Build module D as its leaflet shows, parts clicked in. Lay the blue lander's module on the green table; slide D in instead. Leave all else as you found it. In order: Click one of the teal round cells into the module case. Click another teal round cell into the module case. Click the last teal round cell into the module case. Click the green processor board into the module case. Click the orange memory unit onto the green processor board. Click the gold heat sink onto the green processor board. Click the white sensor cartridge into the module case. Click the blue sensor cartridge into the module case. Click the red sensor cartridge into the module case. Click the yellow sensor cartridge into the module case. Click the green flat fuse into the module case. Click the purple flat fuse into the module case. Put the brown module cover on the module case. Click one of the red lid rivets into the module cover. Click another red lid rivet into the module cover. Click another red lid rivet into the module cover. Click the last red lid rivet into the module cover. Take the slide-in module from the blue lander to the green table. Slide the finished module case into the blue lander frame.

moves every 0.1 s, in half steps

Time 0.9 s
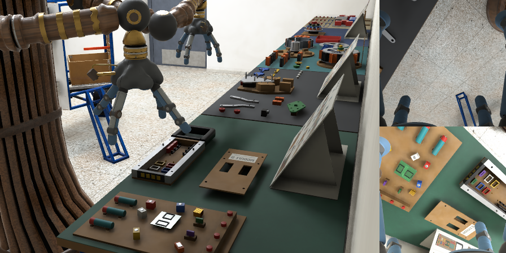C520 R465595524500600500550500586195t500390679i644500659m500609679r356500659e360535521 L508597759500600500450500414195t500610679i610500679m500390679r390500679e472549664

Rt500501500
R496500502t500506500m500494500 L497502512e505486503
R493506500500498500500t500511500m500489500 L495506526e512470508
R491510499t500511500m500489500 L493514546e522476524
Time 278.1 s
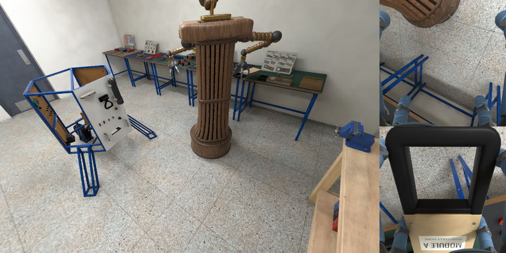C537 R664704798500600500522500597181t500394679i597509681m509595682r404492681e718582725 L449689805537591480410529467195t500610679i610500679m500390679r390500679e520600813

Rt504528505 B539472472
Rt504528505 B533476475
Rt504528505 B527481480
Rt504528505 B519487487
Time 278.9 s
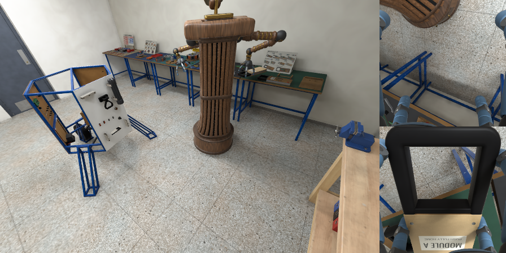C537 R680704805500600500530500595181t500394679i597509681m509595682r404492681e730582728 L466689828535591477408529475195t500610679i610500679m500390679r390500679e541600834

Rt504528505
Rt504528505
Rt504528505
Rt504528505
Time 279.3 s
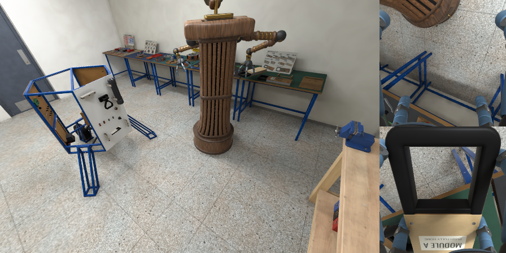C537 R680704805500600500530500595181t500394679i597509681m509595682r404492681e730582729 L467689829535591477408529474195t500610679i610500679m500390679r390500679e542600834

Rt504528505
Rt504528505
Rt504528505
R503494503504502495500t504528505
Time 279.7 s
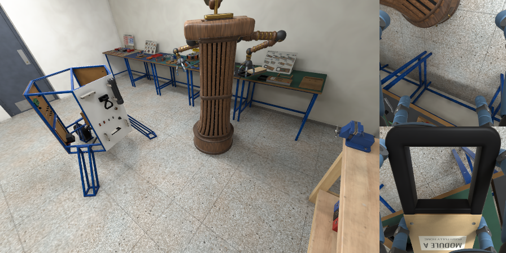C537 R680704805500600500530500595181t500394679i597509681m509595682r404492681e730582729 L467689828535591477408529474195t500610679i610500679m500390679r390500679e541600834

R512494515504508495500t504528505
R522496530502516494500t504528505
R535496547502524494500t504528505
R546496559504530493500t504528505e500514532
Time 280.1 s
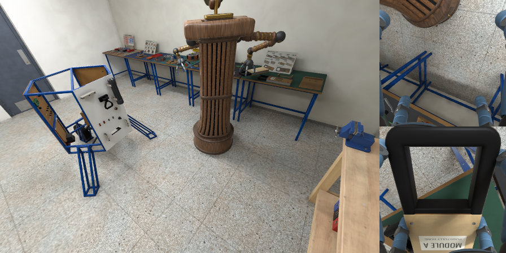C537 R685704812499600500541500591181t500394679i597509681m509595682r404492681e730584732 L467689828535591477408529474195t500610679i610500679m500390679r390500679e542600834

R553494564504532493500t504528505e499514535
R554494566504532493500t504528505e499514542
R554496566504534493500t504528505e498516544
R554494566504534493500t504528505e497516547
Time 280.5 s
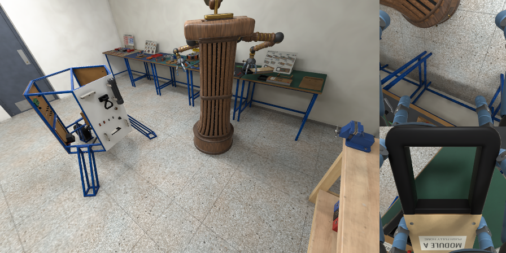C537 R699705830499600501566500575181t500394679i597509681m509595682r404492681e730588739 L467689828535591477408529474195t500610679i610500679m500390679r390500679e542600834

R554494566504532493500t504529505e496514551
R551496568503532492500t504528505e494518555
R553494568503534492500t504528505e493516559
R554494566503534492500t504528505e491518558
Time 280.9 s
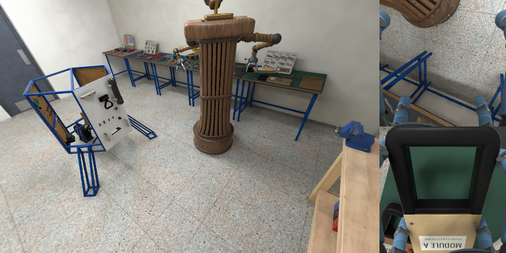C537 R712705845499600501584500555181t500394679i597509681m509595682r404492681e729592748 L467689828535591477408529474195t500610679i610500679m500390679r390500679e541600834

R552494566503534492500t504528505e489516564
R550494565503534492500t504528505e488512568
R549496561501532492500t504528505e486514567
R543498554501532492500t504528505e486512569
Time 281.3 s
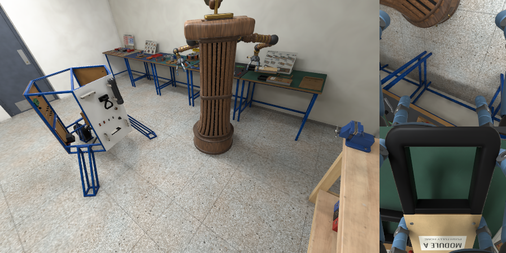C537 R722706858498600502594501534181t500394679i597509681m509595682r404492681e727596759 L467689828535591477408529474195t500610679i610500679m500390679r390500679e541600834

R537498548501532492500t504528505e486506563
R535504541501528492500t504528505e484510560
R534512539501516492500t504528505e480518561
R525526532t504528505e479526558
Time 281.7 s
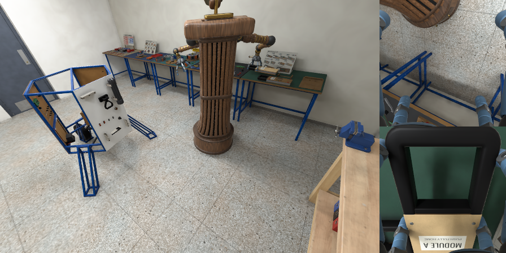C537 R730708869499600503599501514181t500394679i597509681m509595682r404492681e724600769 L467689828535591477408529474195t500610679i610500679m500390679r390500679e541600834

R512546515499500491500t504528505e480532548
R500556500t504528505e482536536
R497544497t504528505e484528530
R497530495t504528505e486520529
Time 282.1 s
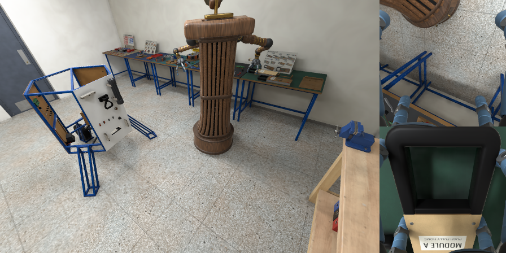C537 R732721872500600503599500513181t500394679i597509681m509595682r404492681e720607773 L467689828535591477408529474195t500610679i610500679m500390679r390500679e541600834

R499520496t504529505e489514528
R497512497t504528505e491510527
Rt504528505e491508520
Rt504528505
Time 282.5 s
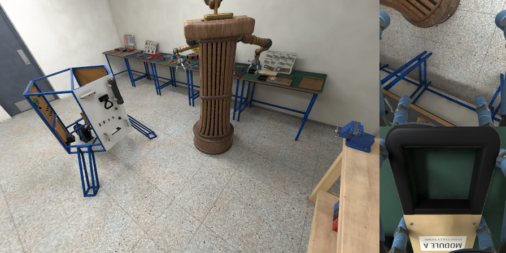C537 R732723872501600502599499514181t500394679i597509681m509595682r404492681e719608776 L467689828535591477408529474195t500610679i610500679m500390679r390500679e541600834

Rt504528505
Rt504528505
R497506497499500502500t503516504i479485503m485478503r523514503
R497504497t500501501i498498501m498498501r502501501
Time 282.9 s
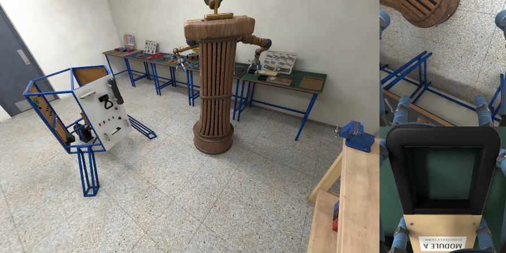C537 R732723872499600500599501514182t500394679i597510681m509596681r404492681e719609777 L467689828535591477408529474195t500610679i610500679m500390679r390500679e542600834

Rt500499500i501500500m500501500r499500500
R497502497t500498500i501499501m500501501r498501501
R497500497t500499500i501498501m499501501r498502501
R497498497t500498500i501498501m499502501r498501501
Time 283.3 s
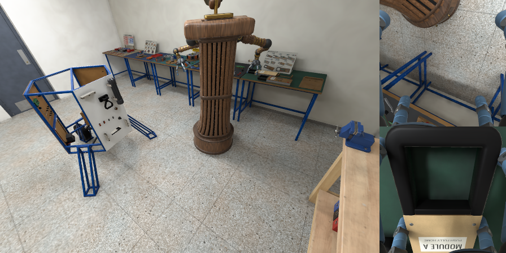C537 R732723872500600501599500514189t500391678i601510681m510599682r400491681e719609776 L467689828535591477408529474195t500610679i610500679m500390679r390500679e542600834

R497496497t500494499i510495498m495510498r490504498
R497494497t500488495i519494491m494521491r481506492
Rt500489494i523490488m493524488r480507491
Rt500495496i513493492m494514492r489505494
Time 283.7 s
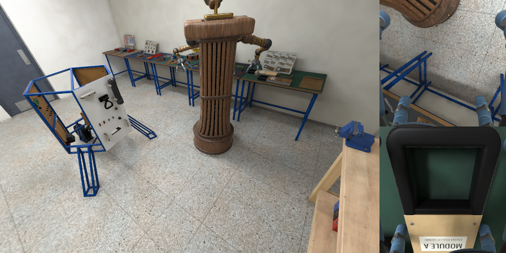C537 R732723872500600501599500514195t500379673i620502672m503620673r382498675e719609776 L467689828535591477408529474195t500610679i610500679m500390679r390500679e541600834

Rt500500499i503497499m496503498
Rt500502500i497500502
Rt500502501m500497502
Ri498500501
R497496497
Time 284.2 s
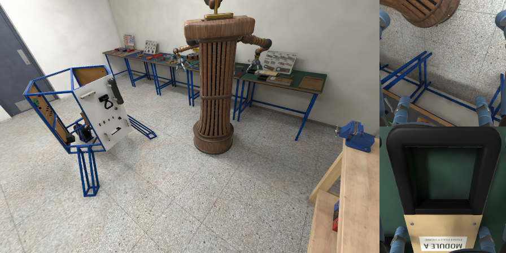C537 R732723871499600501599500514195t500381674i620500673m500619674r381500673e719609776 L467689828535591477408529474195t500610679i610500679m500390679r390500679e541600834

hold
hold
R497480497
R497460495e509478499
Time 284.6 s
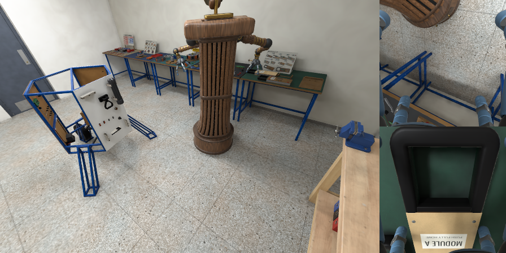C537 R732720871500600501599500514195t500381674i619500673m500619674r381500673e720608775 L467689828535591477408529474195t500610679i610500679m500390679r390500679e541600834

R501442490e514466490
R503434478e517462480
R511452447e521472456
R519478418e522486427
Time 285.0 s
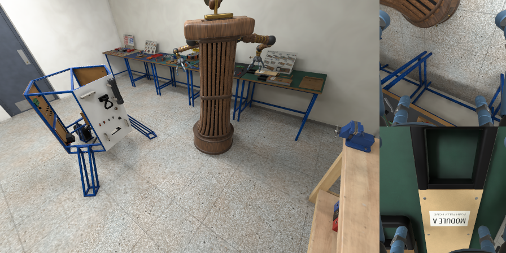C537 R734710863500600501599500514195t500381674i619500673m500619674r381500673e724599768 L467689828535591477408529474195t500610679i610500679m500390679r390500679e542600834

R524494403500502500500e520492420
R524498401e516494421
R524502403e511498422
R524502403e508496425
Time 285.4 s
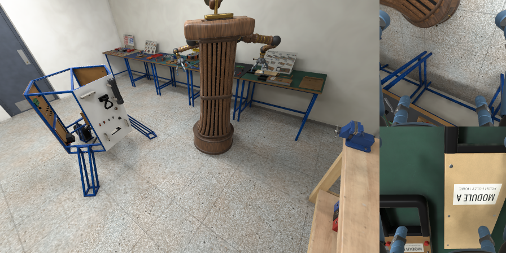C537 R740710841500600502599499513195t500381674i619500673m500619674r381500673e729597747 L467689828535591477408529474195t500610679i610500679m500390679r390500679e541600834

R524500403e506490426
R523500400
R523502400
R524502403e495492431
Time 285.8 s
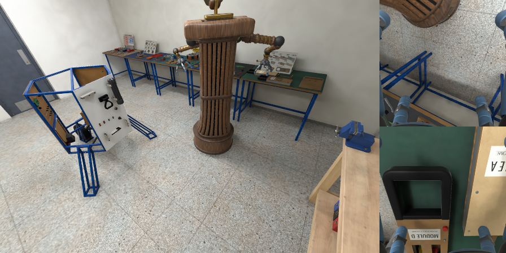C537 R745711820500600502599499513195t500381674i619500673m500619674r381500673e729595727 L467689828535591477408529474195t500610679i610500679m500390679r390500679e541600834

R523502406497502501500e495480439
R520500414e501446465
R515498435e506432494
R510496457e505448504
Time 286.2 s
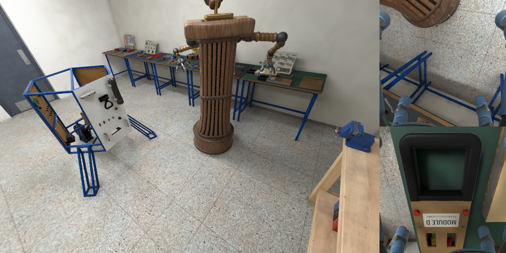C537 R750711803500600501599500512195t500381674i619500673m500619674r381500673e729584718 L467689828535591477408529474195t500610679i610500679m500390679r390500679e541600834

R505498478e501476503
R501498492
R499498496
hold
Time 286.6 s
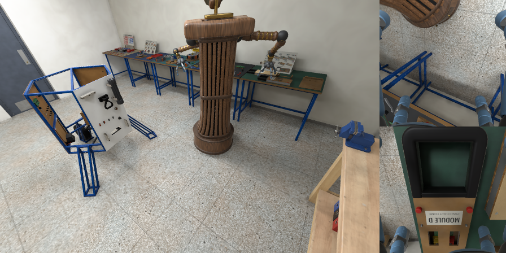C537 R750711801500600500599500512195t500381674i619500673m500619674r381500673e729581717 L467689828535591477408529474195t500610679i610500679m500390679r390500679e541600834

R498498499t500502501i497500502m500497502r503500502
R498508499i495500502m500495502r505500502
R498520499t500511504i482500507m500482507r519500507
R498528499t500500501i499500501m500498501r502500501
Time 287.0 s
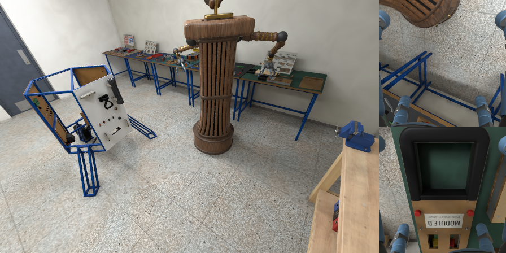C537 R750714801500600500599500512195t500385675i613500676m500612677r387500676e729583718 L467689828535591477408529474195t500610679i610500679m500390679r390500679e541600834

R498530499t500507502i488500504m500488504r512500504
R500528500t500497499i507500497m500507497r492500497
R498526499501500498500i505500498m500506498r494500498
R497524497i508499497m499509497e501518515
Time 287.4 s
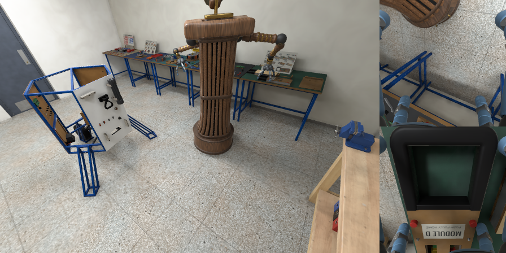C537 R750721802500600500599500512195t500386676i614501676m500613677r387500676e729588720 L467689828535591477408529474195t500610679i610500679m500390679r390500679e541600834

R499520497i503499499e503512518
R499510497m500501500e501512511
Re500508506
hold
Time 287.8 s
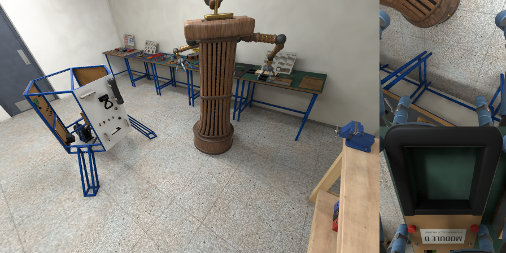C537 R751724802500600500599500512195t500385676i615500676m500615676r385500676e729590721 L467689828535591477408529474195t500610679i610500679m500390679r390500679e541600834

R497498497t500505503i498500501m500496502r503500501
Rt500510504i492500504m500490503r508500503
Rt500512503i489500503m500486502r511500503
Ri502500499m500496501r509500502
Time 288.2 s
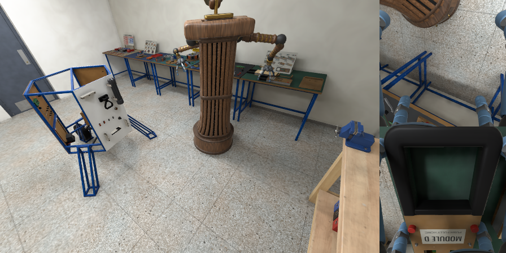C537 R751724802500600500599500512195t500393679i611500678m501608678r392500678e729590721 L467689828535591477408529474195t500610679i610500679m500390679r390500679e541600834

Rt500496498m499505499r510500500
Rt500498500i487499504m498489503r508501502
R498496499500500500500t500509503i465499508m499467506r522501505
Rt500524506i451500508m499452506r541501506
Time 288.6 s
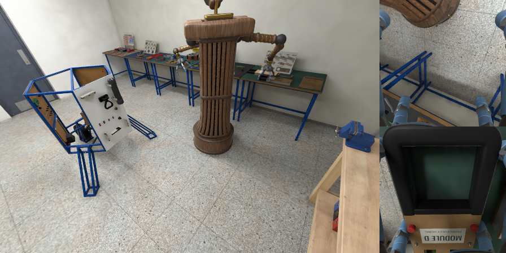C537 R751724802500600500599500513189t500392678i602504680m504601680r399496679e729590721 L467689828535591477408529474195t500610679i610500679m500390679r390500679e541600834

Rt500527506i455497505m497454504r547503504
Rt500527505i462491504m491461503r543507503
Rt500527505i464485504m486464503r538513503
Ri464482503m484464502r537515502
Rt500525505i464480503m483463502r537516502
Ri464478503m482463502r538517502
Ri465476503m481464502r538518502
R499498497i465474503m480464502r538519502
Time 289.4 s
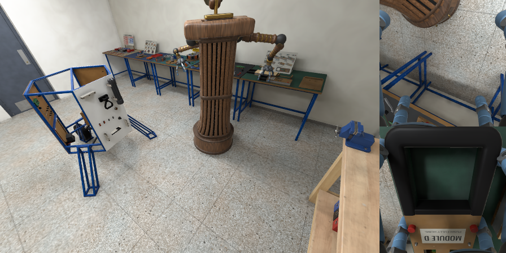C537 R750724802500600500599500513182t500394679i598508681m508596681r405491681e729590721 L467689828535591477408529474195t500610679i610500679m500390679r390500679e541600834

R499484497t501525505i466472502m479464502r539520501
R499466497t501525505i466471502m478464502r539522501
R501444498t501526505i466469502m476465502r539523501
R497428497t501526505r538524501e503452497
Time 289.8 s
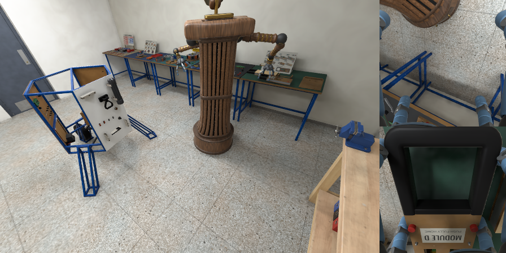C537 R750718802499600501599501513183t500394679i599507681m508596681r405492681e729587718 L467689828535591477408529474195t500610679i610500679m500390679r390500679e541600834

R484422499t501526505m474466501r538525501e504444501
R469432498t501526505m473465501r538526501e506440508
R445454501495490496500t501526505i467470502m472465501e503448516
R427472503495480496500t502526505m471465501r538527501e503466522
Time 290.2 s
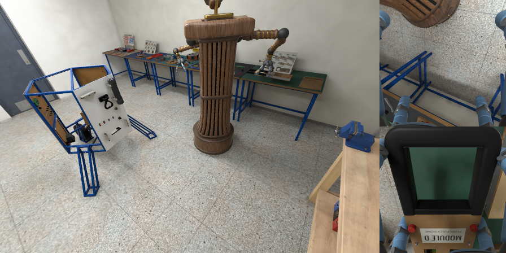C537 R744705802499600502599501516183t500394679i599508681m508596681r405492681e729575716 L467689828535591477408529474195t500610679i610500679m500390679r390500679e541600834

R411488502497478497500t502526505m470465501r538528501e503480518
R405490500497478495500t502526505m469464500r538529500e503480522
R403490501497478495500t502526505e505488529 Le503496499
R401494501497480497500t502526505r538530500e504496531
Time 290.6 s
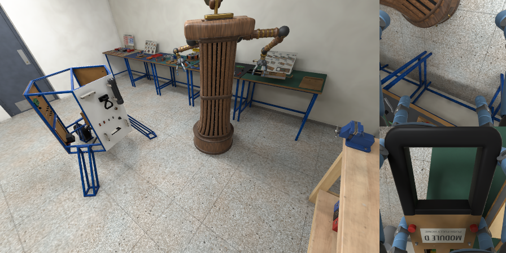C537 R723704803499600502595501533183t500394679i599508681m508596681r405492681e729571717 L467689828535591477408529474195t500610679i610500679m500390679r390500679e541600834

R401494501497480497500t502526505r538531500e505498535
R403494501497480495500t502526505m469463500e506502540
R403494501497480495500t502527505e506506544
R403494501496480494500t502527505e506514551 Le503498499
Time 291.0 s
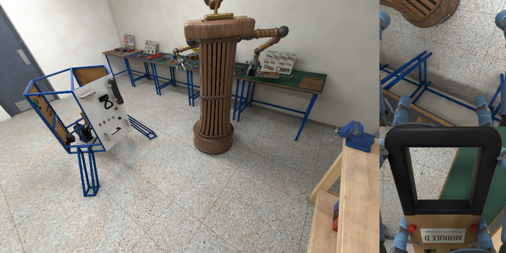C537 R701704804499600501588501547183t500394679i599508681m508597681r405492682e730572722 L467689828535591477408529474195t500610679i610500679m500390679r390500679e541600834

R405494502496480494500t502527505e507516555
R413494501496482494500t502527505e506518552 Le503502499
R435494499497486495500t502527505e504514546
R458494501499492496500t502527505e504508533
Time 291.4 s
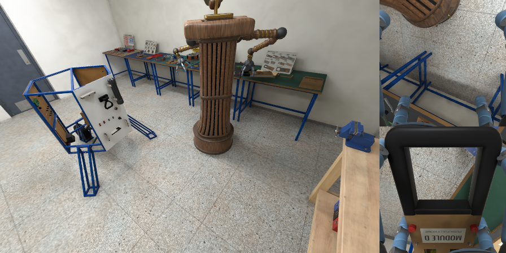C537 R683704804499600500581501559183t500394679i599508681m508597681r405492682e731576731 L467689828535591477408529474195t500610679i610500679m500390679r390500679e542600834

R480494498499496496500t502527505e501504523
R492494497498498493500t502527505i466469502e503502518
Rt502527505e501500515
Rt502527505
